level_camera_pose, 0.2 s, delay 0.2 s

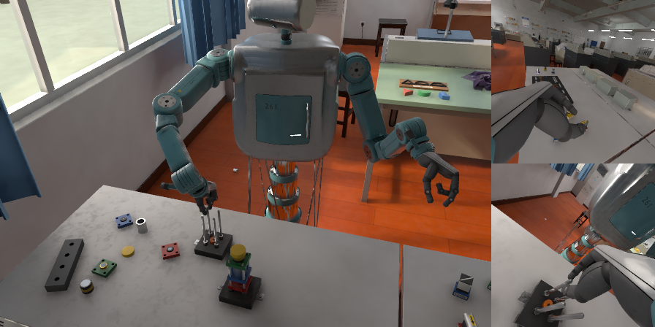R -154 820 983, -1 100 0, 44 0 90, 5, tips 16 33 124, 16 62 126, 7 43 72. L 492 672 815, -32 62 -72, -91 0 41, 11, tips 15 -28 124, 15 -66 125, 6 -44 74. Base. Camera 1770, -2 55 84, 100 4 0
R461705496499600500544500590005t500500500i500500500m500500500 L623668454468562428409500541011t500500500i500500500m500500500 B500500500

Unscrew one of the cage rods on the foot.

R462705496500600500598500517005m500500502 L623668454468562428409500541012
